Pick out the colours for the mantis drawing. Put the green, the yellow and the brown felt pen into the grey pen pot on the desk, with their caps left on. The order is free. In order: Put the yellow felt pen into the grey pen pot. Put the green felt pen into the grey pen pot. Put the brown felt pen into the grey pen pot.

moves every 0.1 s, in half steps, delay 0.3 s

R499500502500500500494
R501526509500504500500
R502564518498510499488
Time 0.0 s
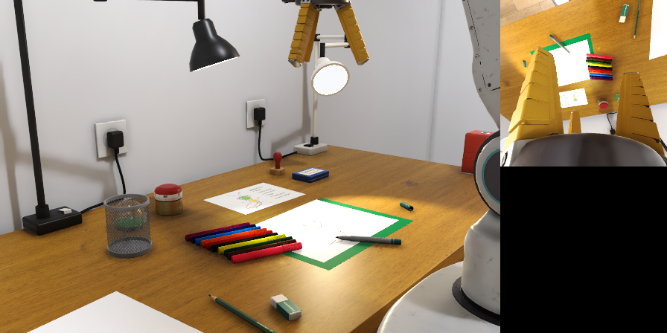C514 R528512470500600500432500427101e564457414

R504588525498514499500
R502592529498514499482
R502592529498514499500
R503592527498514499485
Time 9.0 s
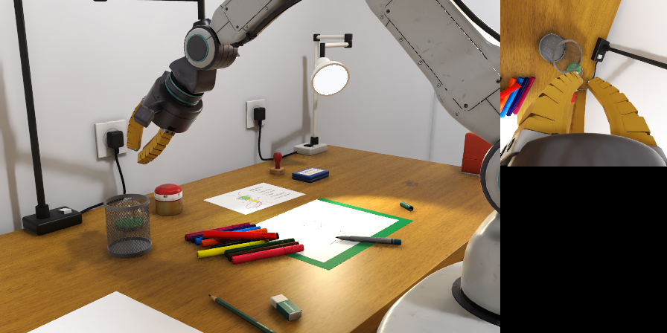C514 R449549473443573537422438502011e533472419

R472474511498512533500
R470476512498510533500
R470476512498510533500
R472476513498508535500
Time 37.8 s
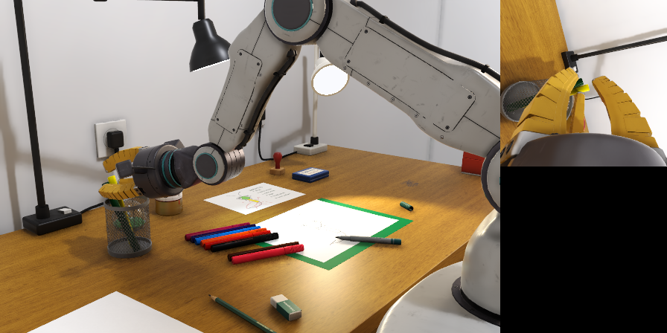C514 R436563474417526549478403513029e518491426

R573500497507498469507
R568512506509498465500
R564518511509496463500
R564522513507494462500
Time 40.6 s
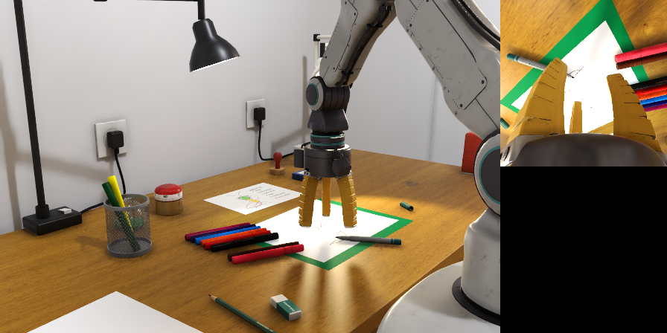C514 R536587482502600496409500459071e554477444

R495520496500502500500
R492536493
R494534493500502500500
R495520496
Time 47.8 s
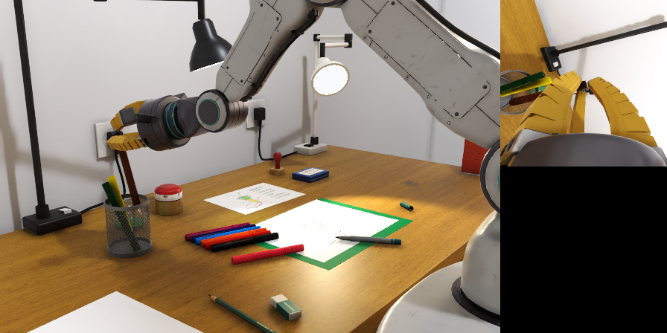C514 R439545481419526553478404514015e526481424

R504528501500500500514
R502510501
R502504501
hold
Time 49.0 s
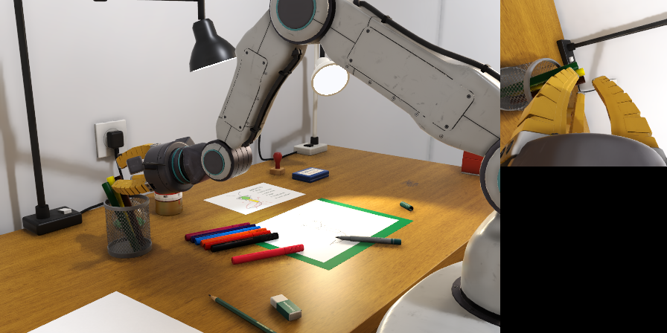C514 R440563481419526553478403514029e520491428

R533456480
R528460482499500502512
R526462486
R524462486500500500513
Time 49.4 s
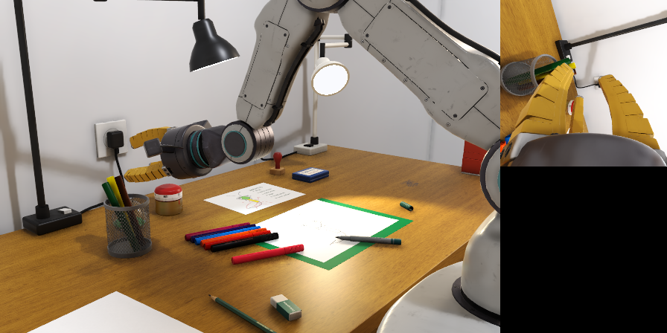C514 R449553474419526553478404514053e527480424

R524462486
R524466487
R515480495
R504494499
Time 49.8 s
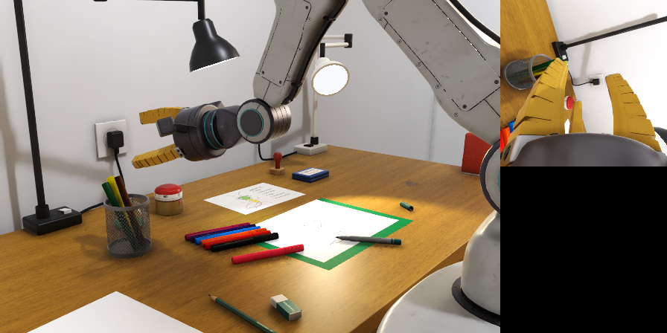C514 R455544471419526553478403514072e533472419

hold
hold
hold
hold
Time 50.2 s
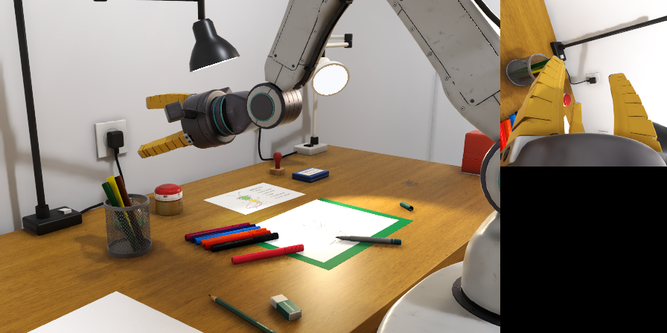C514 R458540469419526553478403514076e538468417

hold
hold
hold
hold
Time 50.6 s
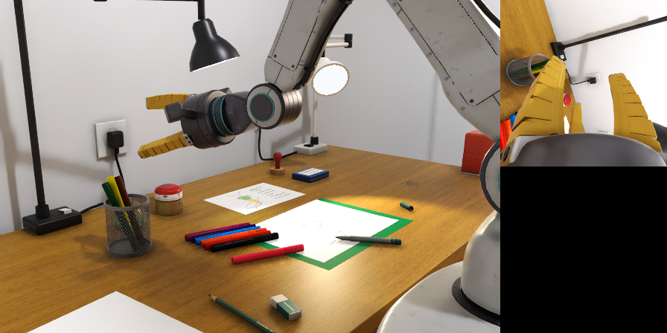C514 R458540469419526553478403514076e538468417

hold
hold
hold
hold
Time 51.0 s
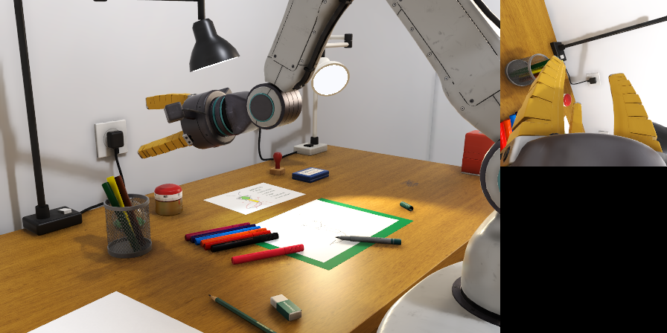C514 R458540469419526553478403514076e538468417

done
